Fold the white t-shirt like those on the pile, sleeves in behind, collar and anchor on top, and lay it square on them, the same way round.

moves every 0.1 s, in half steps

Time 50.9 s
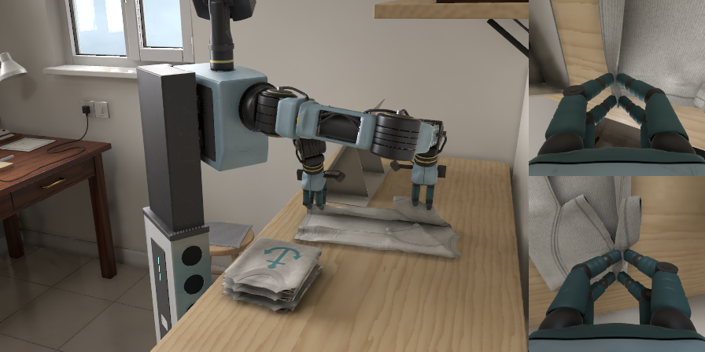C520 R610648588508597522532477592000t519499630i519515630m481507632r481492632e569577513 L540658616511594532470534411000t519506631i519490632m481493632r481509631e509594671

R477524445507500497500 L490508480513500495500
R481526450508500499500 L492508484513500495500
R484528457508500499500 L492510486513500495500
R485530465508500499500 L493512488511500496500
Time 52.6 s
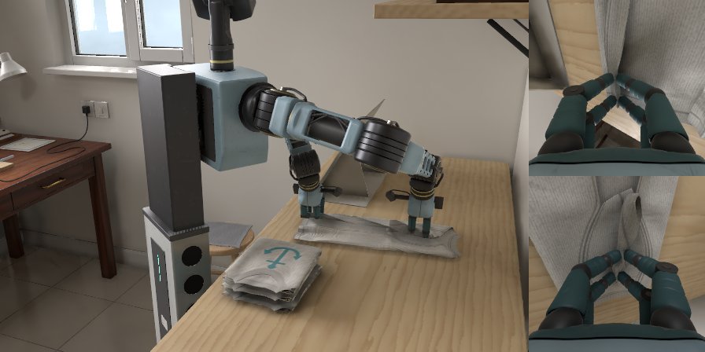C520 R606661575511594532531466589000t519499629i519515630m481507632r481492632e559579500 L538663612516586548472550418000t519506631i519490632m481493632r481509631e512596657

Rt500492499i500493496m500496494r500504495 L495498493t500502497i500507494m500504494r500495495
R495498498t500478502i500508501m500515499r500486500 L495498493t500516500i500490499m500486499r500512500
R495498498t500476502i500512501m500519499r500482500 L496498495t500518500i500486499m500483499r500515500
Rt500480502m500520501r500480501 L497496497t500517501i500484501m500482500r500517501
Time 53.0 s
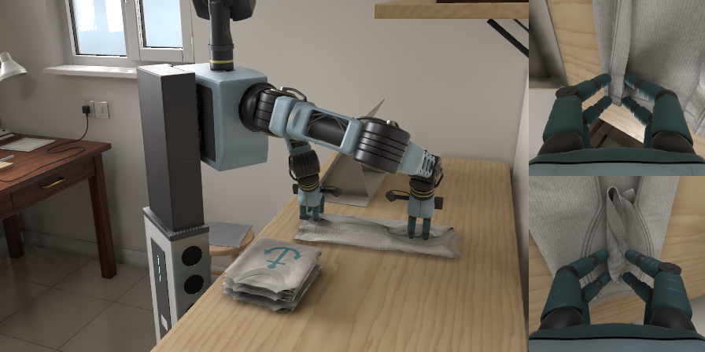C520 R605661574511594532531466589026t519478631i519521630m481520631r481480631e559579499 L538663611516586548472550418022t519520631i519482631m481482631r481519631e512597656

R497498499t500492500i500507501m500510500r500490500 Lt500506501i500491501m500491500r500509501
Rt500499500m500503500r500497500 L497496499t500502500i500497500m500497500r500503500
Rm500499500r500501500
L496496500t500498499i500504499m500504499r500496499
Rr500501500 Lt500494499i500509498m500509498r500491498
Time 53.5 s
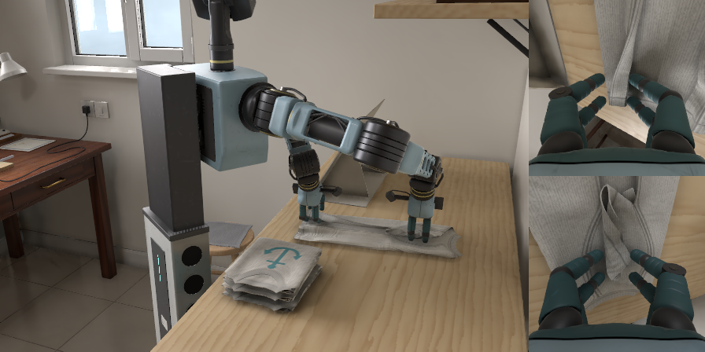C520 R606661574511594532531466589034t519475631i519525631m481526631r481474631e559579499 L537662610516586548472550418030t519523631i519477631m481477631r481523631e512596656

R496496501 Lt500493498i500511497m500511497r500489497
hold
Lt500497500i500504500m500504500r500496500
Lt500500501i500500501m500500501r500501501
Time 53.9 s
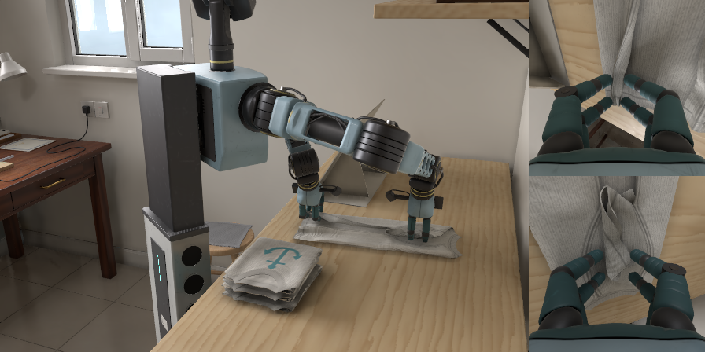C520 R605661574511594532531466589034t519475631i519525631m481525631r481475631e559579499 L537662610516586548472550418013t519516629i519487629m481486629r481513629e512596656

Li500498502m500498502
Lr500502501
Li500498501m500498501r500502501
hold
Lt500500501r500502501
Lt500501501i500499501
Lm500499501
Lm500499500
Lt500499500
hold
R496500501496500500500 L497498499494500502500
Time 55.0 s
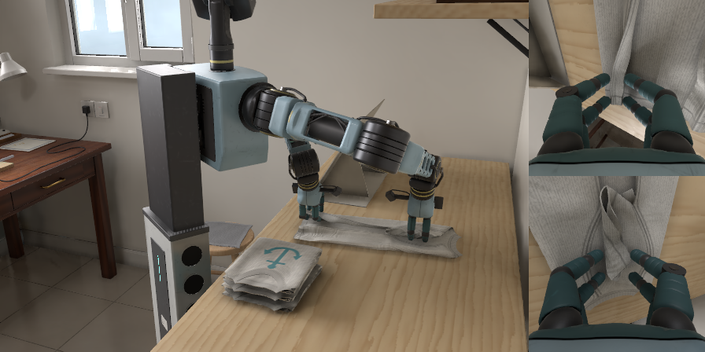C520 R605661574511594532531466589034t519475631i519525631m481525631r481475631e559579499 L537662610516586548472550418017t519517631i519483631m481483631r481517630e512596656

R496500501488500502500 L497496499483500506500
R494500502481500505500 L497494499473500508500
R494500502477500507500 L497494499467500510500
R493500503475500507500 L497496497466500511500
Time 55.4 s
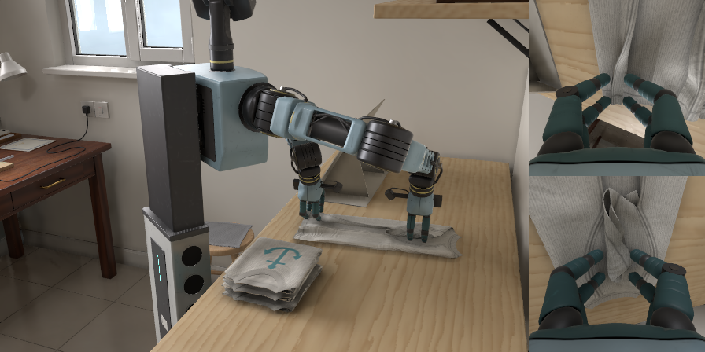C520 R605662574508597523532476592034t519475631i519525631m481525631r481475631e561579502 L537662610512593535470537412017t519517631i519483631m481483630r481517631e511596662

R493500498475500507500 L496496495464502512500
R492500495475500507500 L495496491464500512500t500506500i500493500m500494501r500506501
R488500492477500507500 L494496489464500512500
R487500488477500507500 L493498488466500513500i500494500
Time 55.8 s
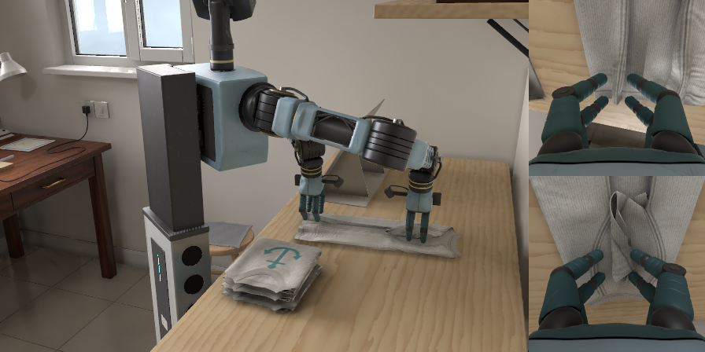C520 R604662573504600509532490594034t519475631i519525631m481525631r481475631e564580506 L537661608505599515468516407027t519522631i519478631m481479631r481521631e508598670

R485500484479500508500 L493498488466500513500m500497500r500503500
R484500480483500506500 L493498488471500509500t500501500
R483500479 L492498486
R484498476 L492500486
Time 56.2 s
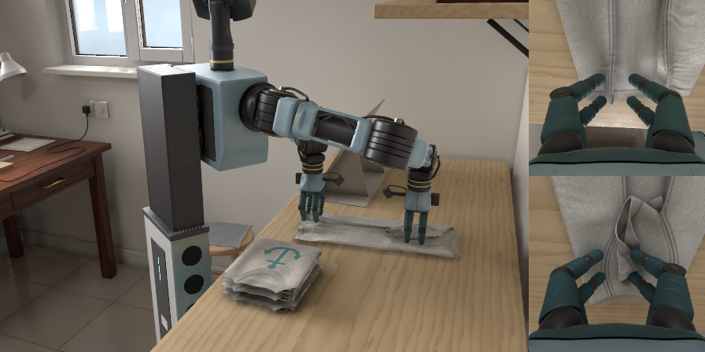C520 R601662570500600501532499595034t519475631i519525631m481525631r481475631e565580508 L536661605501600501467501406030t519523631i519477631m481477631r481523631e505600674

R483498472 L491500488498500501500
R484498470 L491500488
R485498471 L492498490
R488498473 L494498489
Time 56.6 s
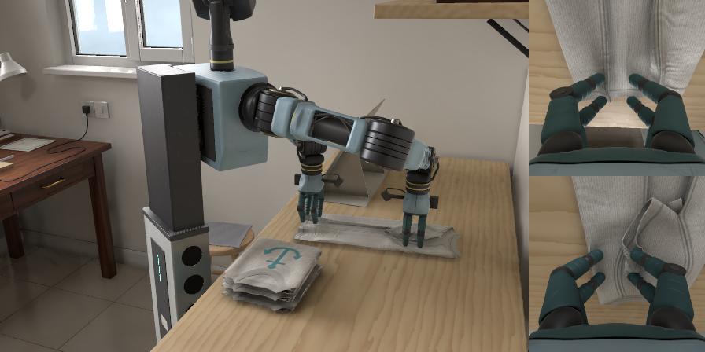C520 R599662565500600500532499595034t519475631i519525631m481525631r481475631e563579504 L535661603500600500467500406030t519523631i519477631m481477631r481523631e505600673

R488498473 L495498491
R488496475 L495496491
R488492475 L495492491
R490486478 L496486491
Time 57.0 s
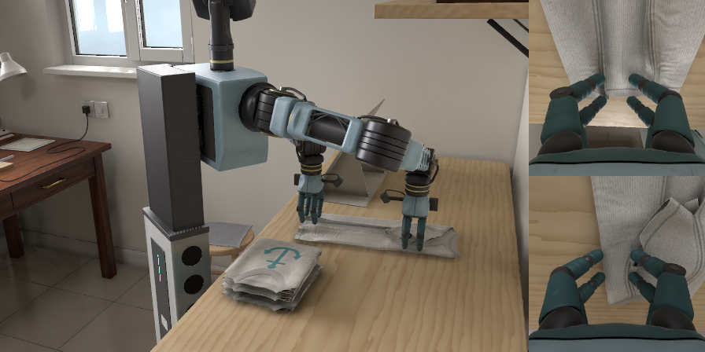C520 R598662560500600500532499595034t519475631i519525631m481525631r481475631e560578500 L534661601500600500467500406030t519523631i519477631m481477631r481523631e506600672

R490480480 L499480492e502502493
R492472484 L500472494e504498494
R492464486 L503464497
R493452488 L506454498
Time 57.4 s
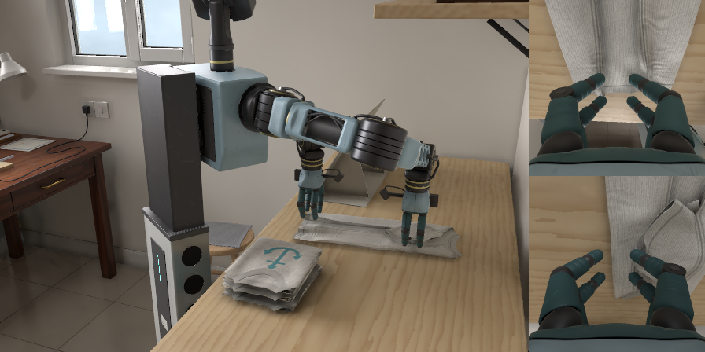C520 R597657558500600500532499595034t519475631i519525631m481525631r481475631e557577497 L535656600500600500467500406030t519523631i519477631m481477631r481523631e506600671

R494438489 L511444500
R495426491 L513432501
R495414493 L517420504
R496424495 L513428506
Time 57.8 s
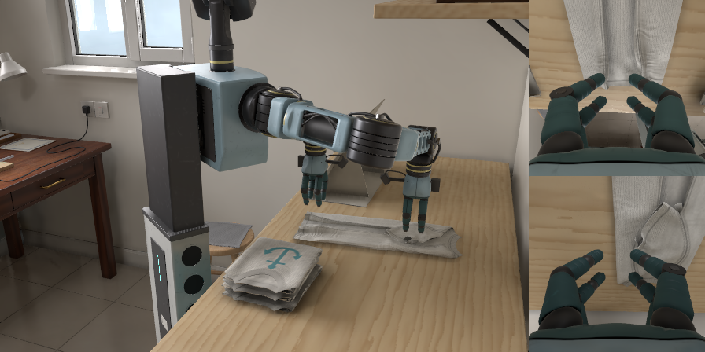C520 R596645556501600501532499595034t519475631i519525631m481525631r481475631e554575494 L537645600500600500467500406030t519523631i519477631m481477631r481523631e508595671

R497448499 L508452503
hold
hold
hold
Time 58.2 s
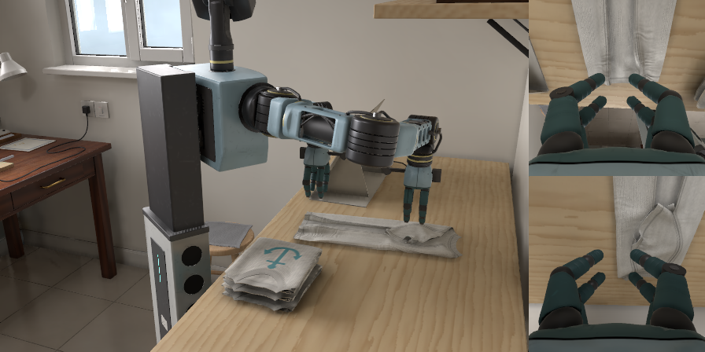C520 R596641556500600500532500595034t519475631i519525631m481525631r481475631e553574493 L538641601500600500467500406030t519523631i519477631m481477631r481523631e509593671

hold
R496498500
R496490500e503488501 L496490501e499494498
R496474500e503472501 L498474501e499478498
R498454501e503456501 L498454501e500458500
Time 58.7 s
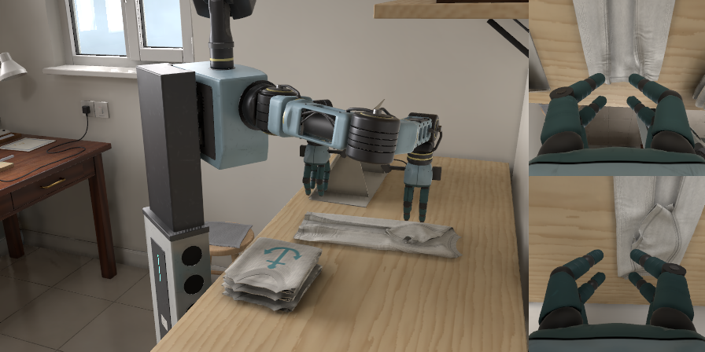C520 R596638556500600500532500595034t519475631i519525631m481525631r481475631e553572493 L538638601500600500467500406030t519523631i519477631m481477631r481523631e509592671

R496438501e503448501 L498438501e502446499
R496436501e503446501 L496438501e502444499
R496438501e503448501 L496440501e502446499
R497448499e503450501 L496448501e500450500
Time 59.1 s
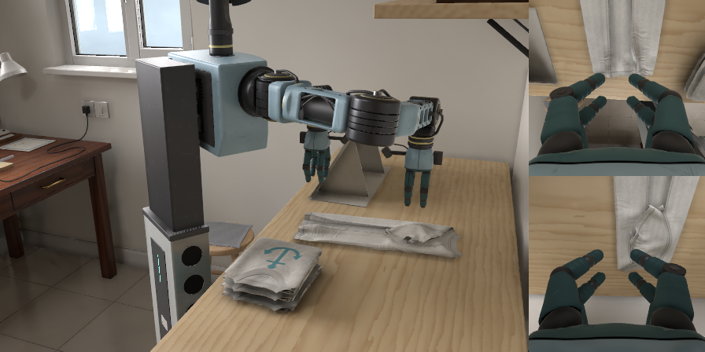C520 R596628556500600500532500595034t519475631i519525631m481525631r481475631e553563493 L538628601500600500467500406030t519523631i519477631m481477631r481523631e509583671

R498454501e503452503 L498454501e499452498
R498466501e503456503 L498466501e497458499
hold
hold
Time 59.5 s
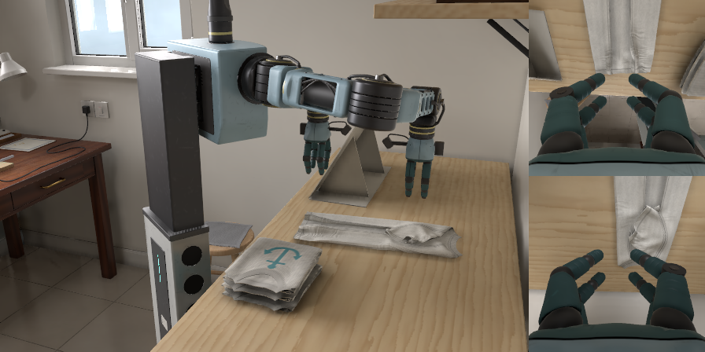C520 R596623556500600500532500595034t519475631i519525631m481525631r481475631e553556493 L538623601500600500467500406030t519523631i519477631m481477631r481523631e509576671

hold
hold
hold
B501501495
B504502485
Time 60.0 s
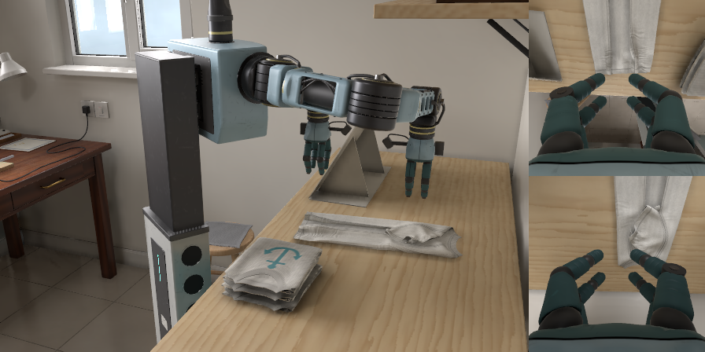C520 R596623555500600500533500594034t519475631i519525631m481525631r481475631e553556493 L539623600500600500466500406030t519523631i519477631m481477631r481523631e509576671

B507504473
L498500501 B510506462
B513508452
B516509443
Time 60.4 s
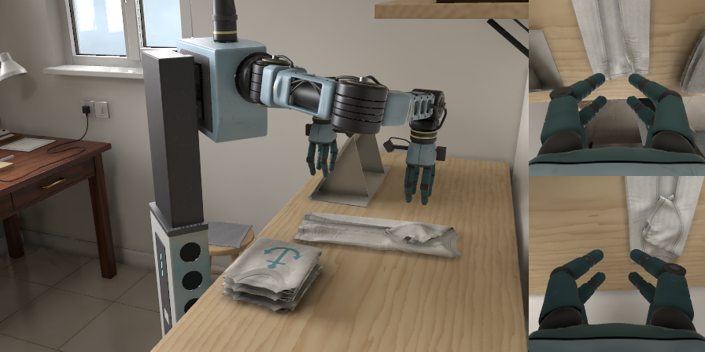C520 R594623544500600500544500590034t519475631i519525631m481525631r481475631e545556489 L542623596500600500455500410030t519523631i519477631m481477631r481523631e520576670

B517509436
B519510429
B521511424
B522512420
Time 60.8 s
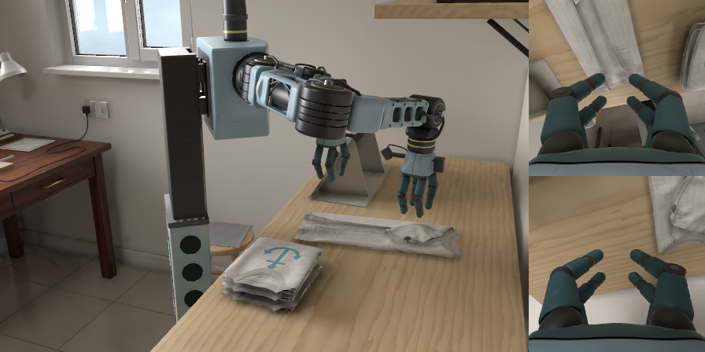C520 R587623526500600500562500578034t519475631i519525631m481525631r481475631e528556482 L547623587500600500438500422030t519523631i519477631m481477631r481523631e540576664

B522511418
B522511417
B522511418
B521512421
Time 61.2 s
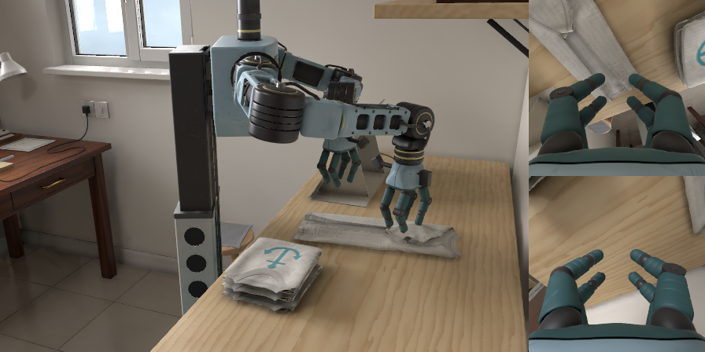C520 R575623507500600500579500561034t519475631i519525631m481525631r481475631e507556478 L551623576500600500421500439030t519523631i519477631m481477631r481523631e562576652

B520511425
R497498503 B519510431
B517509438
B514508446
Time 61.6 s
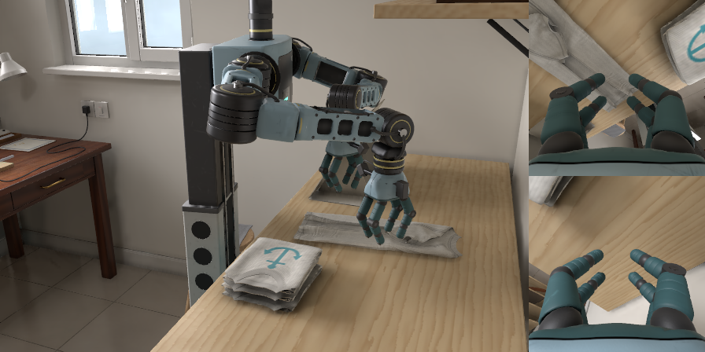C520 R561623494500600500589500545034t519475631i519525631m481525631r481475631e489556479 L552623566500600500411500455030t519523631i519477631m481477631r481523631e578576639

B512507455
B509505466
B506504477
B503502488
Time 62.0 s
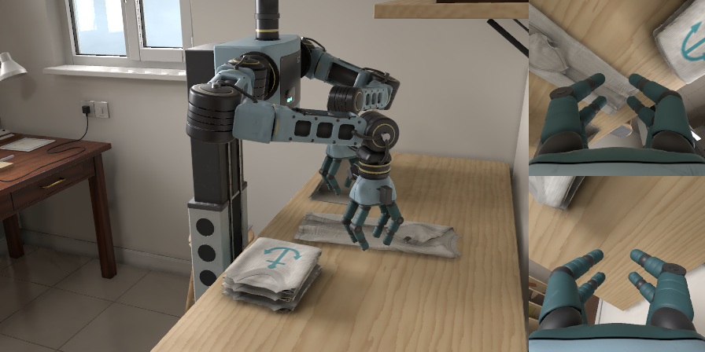C520 R554623489500600500593500537034t519475631i519525631m481525631r481475631e479556481 L551623562500600500407500464030t519523631i519477631m481477631r481523631e585576630

hold
hold
hold
hold
hold
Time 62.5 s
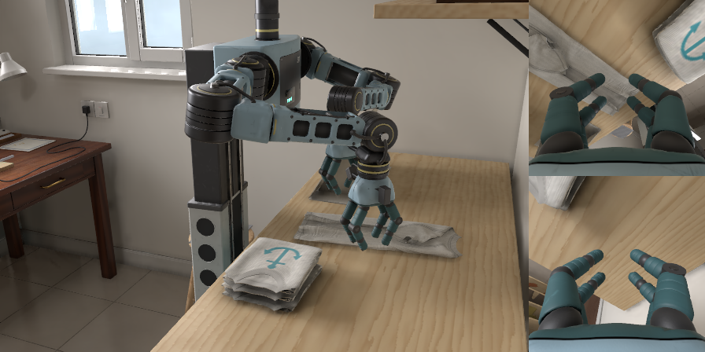C520 R554623489500600500593500537034t519475631i519525631m481525631r481475631e479556481 L551623562500600500407500464030t519523631i519477631m481477631r481523631e586576630

L508506503500504500500
L524518508505510502500
L554536512508522505500e513488518
L586556519512532508500e521478528
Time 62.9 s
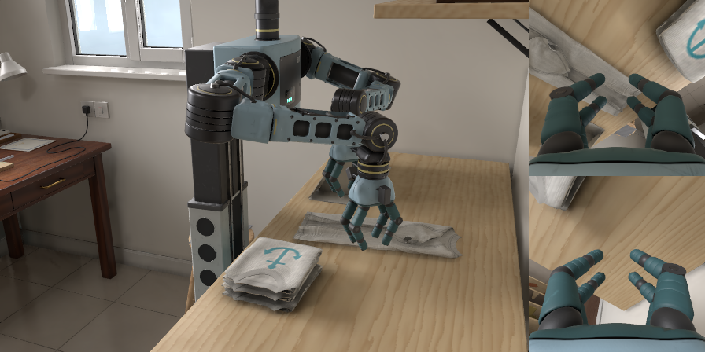C520 R554623489500600500593500537034t519475631i519525631m481525631r481475631e479556481 L554626562499600502405500469030t519523631i519477631m481477631r481523631e586575631

L622570529510540509500e528472539
L654576540507546512500e529470549
L683574555502548512500e530466557
L705566568497548508500e529460560
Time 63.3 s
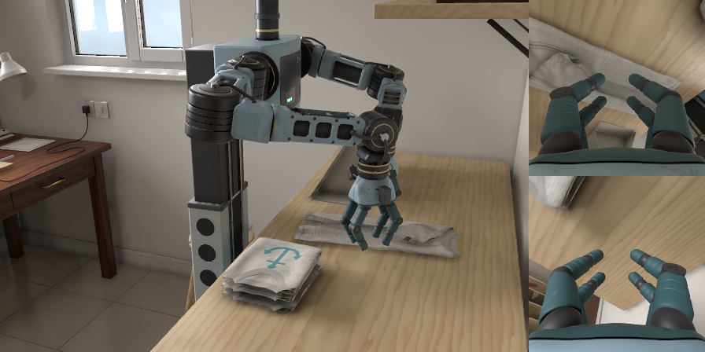C520 R554623489500600500593500536034t519475631i519525631m481525631r481475631e479556481 L577638568494599509400494493030t519523631i519477631m481477631r481523631e591571638

L715552581491546504500e526462563
L714536590486542497500e523464560
L698520594485538493500e518466558
L670508587488532490500e511474547
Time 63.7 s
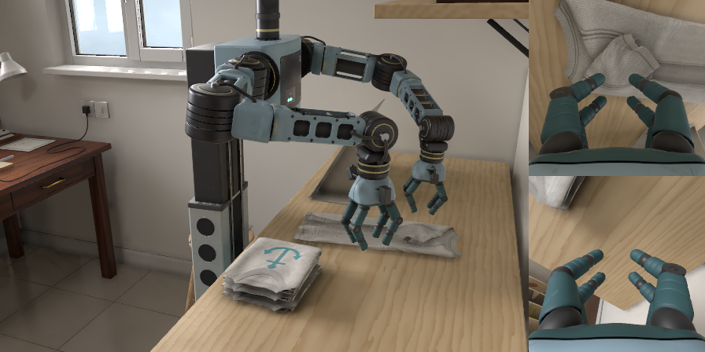C520 R554623489500600500593500537034t519475631i519525631m481525631r481475631e479556481 L612646581494600504402493517030t519523631i519477631m481477631r481523631e595565648

L630498573489524489500e508478533
L583496550494516489500
hold
L513498512
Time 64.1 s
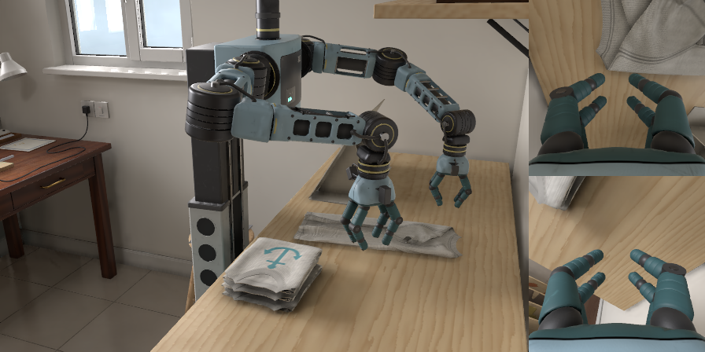C520 R554623489500600500593500536034t519475631i519525631m481525631r481475631e478555481 L630646591499600500404499528030t519523631i519477631m481477631r481523631e596562653

hold
hold
R501498504500498500500 Lt500501500i500499500m500499500r500501500
R511500511500486500500 Lt500503500i500498500m500498500r500503500
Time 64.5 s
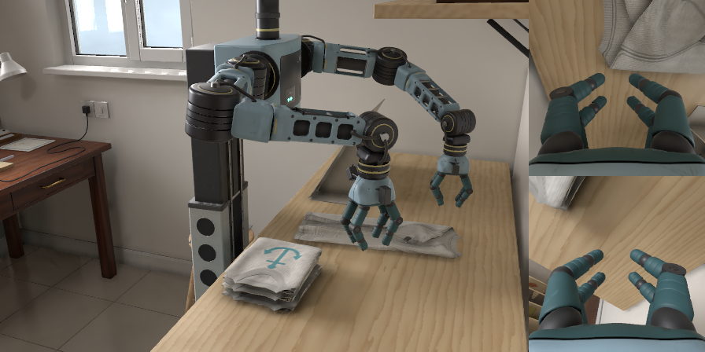C520 R554623489500600500593500537034t519475631i519525631m481525631r481475631e479556481 L630646591500600500404500529031t519524631i519476631m481477631r481523631e596562654

R522504517500474500500
R529508521500464500500 Lm500498500r500502500
R534508523500460500500
R535508525500458500500
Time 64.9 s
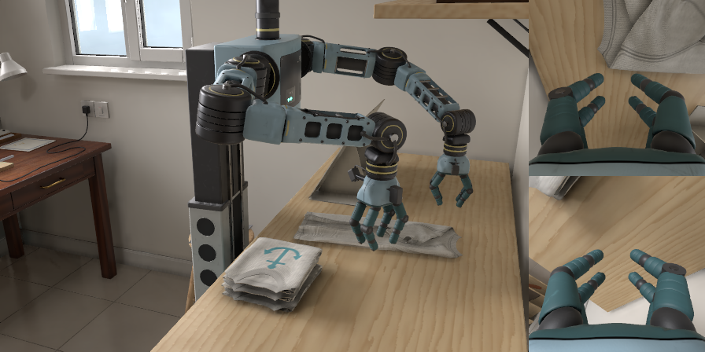C520 R559625492500600500584500555034t519475631i519525631m481525631r481475631e483556480 L630646591500600500404500529035t519526631i519475631m481475631r481526631e596561654

R533508526500458500500
R533508526499458498500
R534508528499458498500
R534508528499458498500
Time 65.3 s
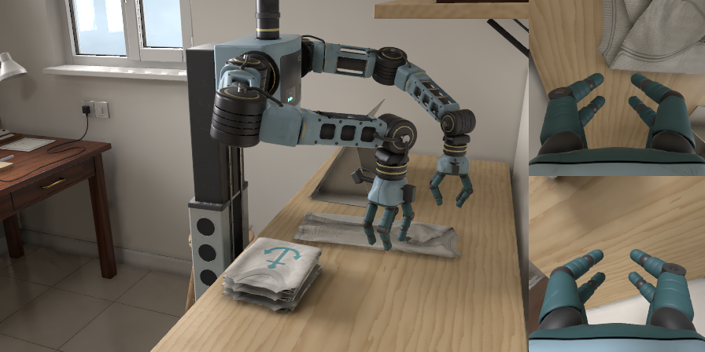C520 R565626496500600500568500573034t519475631i519525631m481525631r481475631e490558480 L630645591500600500404500529035t519526631i519475631m481474631r481526631e596561654

R534508528500460500500
R534508528500460500500
R534508528500460500500
R533508530499458498500
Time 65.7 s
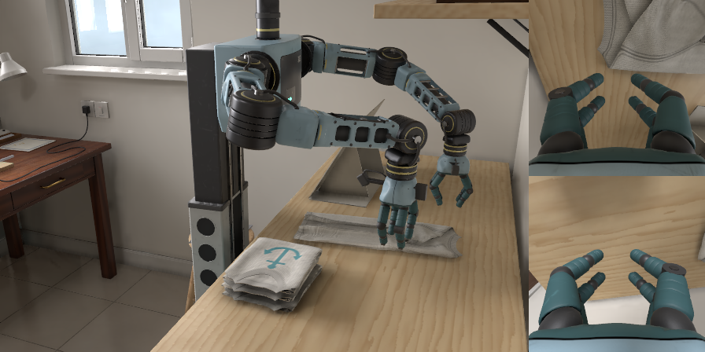C520 R571628500500600501549500587034t519475631i519525631m481525631r481475631e497559481 L630646591500600500404500529035t519526631i519475631m481474631r481526631e596561654

R533510530499458498500
R534510532500458500500
R534510532500458500500
R533510530500460500500
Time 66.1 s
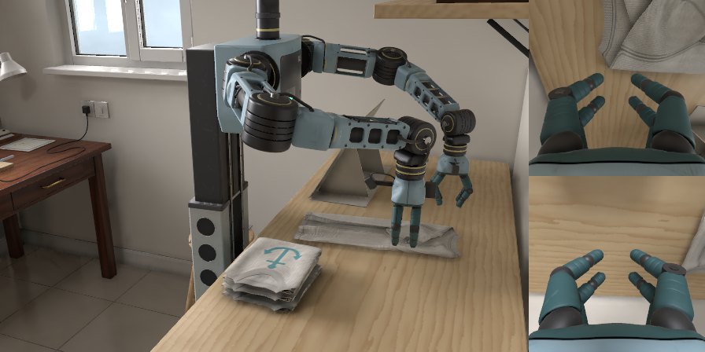C520 R577630505500600501527500596034t519475631i519525631m481525631r481475631e504561482 L630646591500600500404500529035t519526631i519475631m481474631r481526631e596561654

R533508530499460498500
R531508531499460498500e545502513
R532508533499458498500
R532510535500458500500
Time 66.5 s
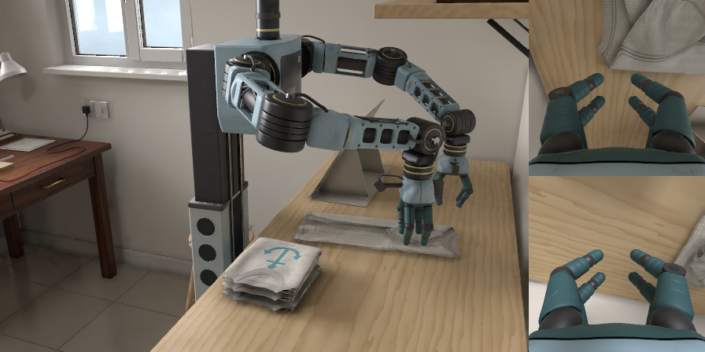C520 R582632510500600500504500600034t519475631i519525631m481525631r481475631e511561484 L630646591500600500404500529035t519526631i519475631m481474631r481526631e596561654

R532512535500458500500
R532510535500458500500
R530510534499460498500
R531510535499460498500
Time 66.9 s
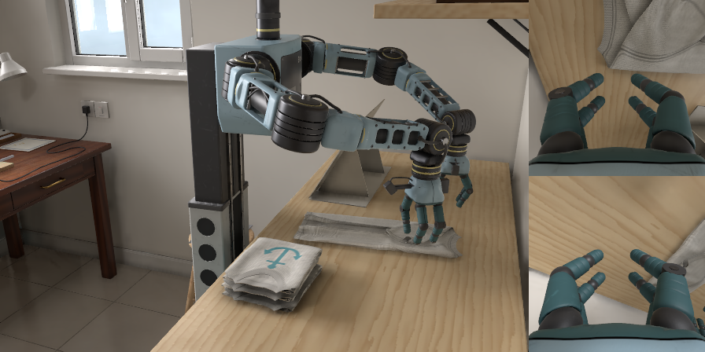C520 R588634515500600500480500598034t519475631i519525631m481525631r481475631e518563486 L630646591500600500404500529035t519526631i519475631m481474631r481526631e596561654

R529512536499462498500
R529512538500462500500
R529512536500464500500
R531510537500464500500
